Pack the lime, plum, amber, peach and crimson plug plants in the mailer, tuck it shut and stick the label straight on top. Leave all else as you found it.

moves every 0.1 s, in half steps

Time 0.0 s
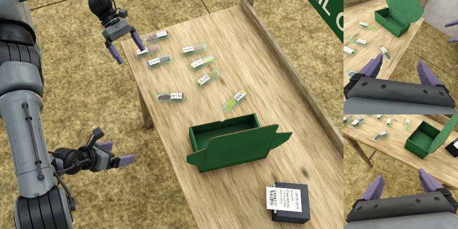C562 R452780361557571541577471443094e435677285 L457775455550557435427487433094e354733533

hold
B500497495
B500488483
B500477467
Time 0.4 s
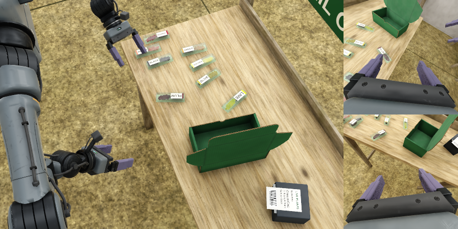C562 R451780356559571539575471441094e432677282 L459775450548558434425487435094e357733531

B501467452
B502459441
B503455435
B504454434
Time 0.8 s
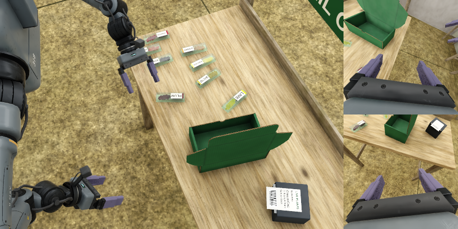C562 R446780325565571528563471428094e415677259 L470775416535557426414487450094e383733517

B504457438
B504463446
B503471457
B502482473
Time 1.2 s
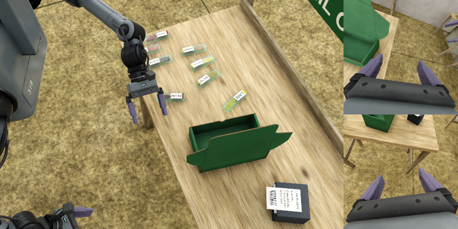C562 R438779302568571518552471420094e395677239 L475775389524557422408487463094e407733498

B500493489
hold
hold
hold
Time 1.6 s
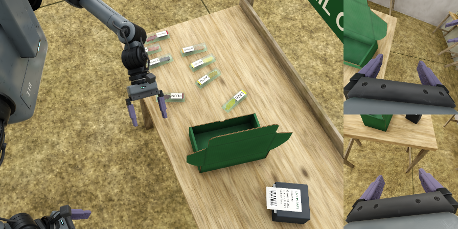C562 R436780300568571517550471419094e392677237 L475775386522557421407487464094e409733496

hold
hold
hold
R538488516504504501476 L521498502501502498460
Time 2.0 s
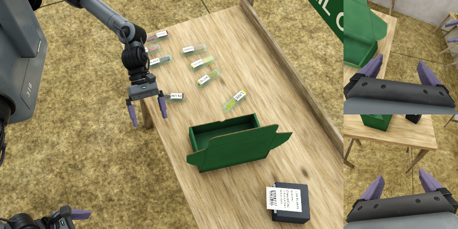C562 R437780301568571517550471418094e392677237 L476775386522557421407487465094e409733496

R575476531510510499500 L541496503504504498460
R591470537512512501500 L552494506505506496460
R587472539512510501500 L547494505505506496500
R584472537512510501500 L545494504505506496460
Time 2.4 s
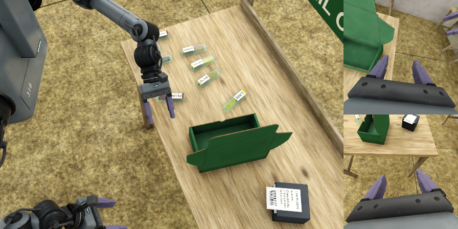C562 R456773309570570517543479412074e393680237 L486773387520560422406491468058e418733494

R587470536513510502500 L547494505505506496467
R587470536512510501500 L547494505505506496500
R587472536512512501500 L548496503505504496500
R585474538512512501500 L545496504504504498500
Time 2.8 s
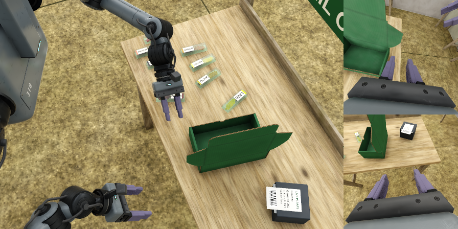C562 R473768316571569517536486408070e394688238 L496772387519561424404495471033e427731491

R587472536512510501500 L547494505502506497500
R584472537513510502500 L547494505503506495500
R585472535513510502500 L545496504505506496500
R585472538512510501500 L547496505505506496500
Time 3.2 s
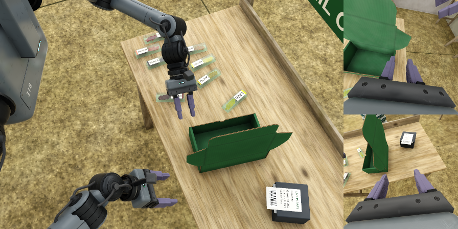C562 R495761325572567518527496404070e400703244 L507771389517563424403498476033e436728487

R579474536509510501500 L545494504505504496500
R548484522506506502500 L527496503
hold
L497502498
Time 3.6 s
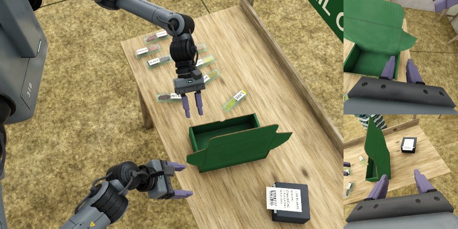C562 R504758329572567517523500403070e408712250 L512771389517564425403500478033e441726485

hold
hold
hold
hold
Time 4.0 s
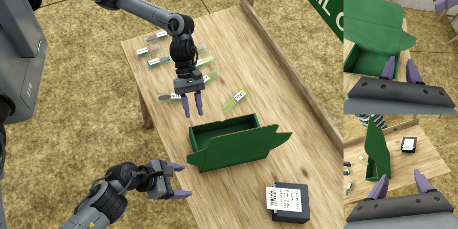C562 R503758329572567517523500403070e408712250 L512771389517564425403500477033e441726485

hold
hold
R500504500 L501504503e498508496
R500514500e500514500 L499514502e498518496
R500528500e500528500 L498528499e501528498
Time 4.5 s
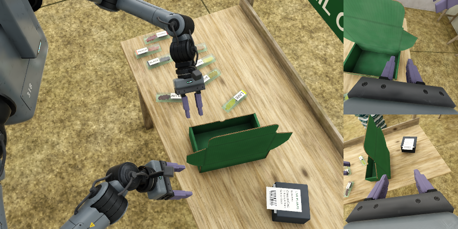C562 R504759329572567517523500403070e408713250 L512772389517564425403500477033e440728485

R500540500e500538500 L500540500e501538498
R500550500e497544501 L500550500e499544497
R500548500e497544501 L500550500e499542497
R499542502e499540502 L500542500e501540498
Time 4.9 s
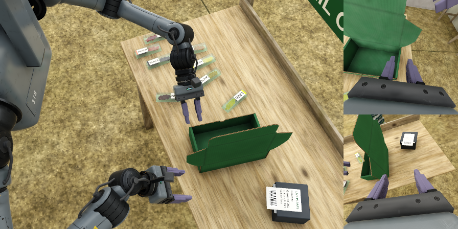C562 R504768329572567517523500403070e407722250 L512781389517564425403500478033e440737484

R500538500e500538500 L500536500e500538500
R500538500e500538500 L500538500e502538501
R500538500e500540500 L500538500e502538501
R500538500e500540500 L500538500e501540498
